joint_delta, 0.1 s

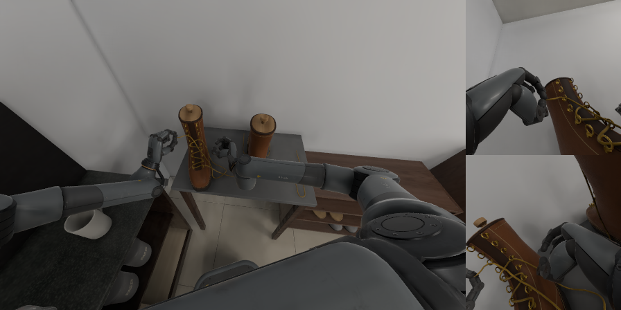R joints 31 52 -58 113 148 49 -7, 606 -70 128, 65 73 -21, 75 -66 4, 2, tips 18 33 108, 25 60 109, 6 44 75, -13 41 67. L joints 64 51 -104 89 90 75 -1, 647 78 194, 65 -76 -10, -19 -3 -98, 0, tips 17 -40 108, 24 -51 110, 6 -45 65, -13 -42 58. Torso joints 633. Base. Camera 125 -21 629, 62 -17 -76, -27 -96 0

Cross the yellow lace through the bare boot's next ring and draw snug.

R501500500500503501498499t500500500i500499500m500500500r500500500 Lt501496498i499504497m500500500r500501501 B500500500
